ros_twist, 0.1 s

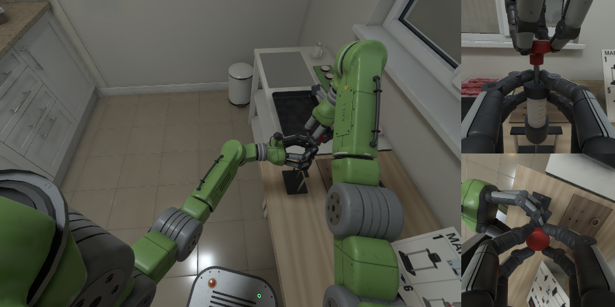R 562 -155 306, 0 0 -100, 62 -79 0, 9, tips 19 -12 146, 18 12 145, -18 12 145, -18 -13 145. L 558 -152 242, 28 -96 0, -96 -28 0, 2, tips 18 7 146, 18 -12 146, -18 -22 146, -18 20 146. Base. Camera 102 16 812, 55 13 -82, 22 -97 0

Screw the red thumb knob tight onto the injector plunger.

right_twist: {linear: {x: -0.003, y: 0.000, z: 0.001}, angular: {x: 0.00, y: -0.02, z: 0.02}}
right_gripper: {position: 0.000}
right_thumb: {thumb_x: 0.004, thumb_y: -0.030, thumb_z: 0.011}
right_index: {index_x: -0.005, index_y: 0.040, index_z: 0.012}
right_middle: {middle_x: -0.005, middle_y: 0.035, middle_z: 0.015}
right_ring: {ring_x: -0.005, ring_y: -0.035, ring_z: 0.010}
left_twist: {linear: {x: 0.000, y: 0.000, z: 0.000}, angular: {x: 0.00, y: 0.00, z: 0.00}}
left_gripper: {position: 0.000}
left_thumb: {thumb_x: 0.000, thumb_y: 0.000, thumb_z: 0.000}
left_index: {index_x: 0.000, index_y: 0.000, index_z: 0.000}
left_middle: {middle_x: 0.000, middle_y: 0.000, middle_z: 0.000}
left_ring: {ring_x: 0.000, ring_y: 0.000, ring_z: 0.000}
cmd_vel: {linear: {x: 0.000, y: 0.000}, angular: {z: 0.00}}
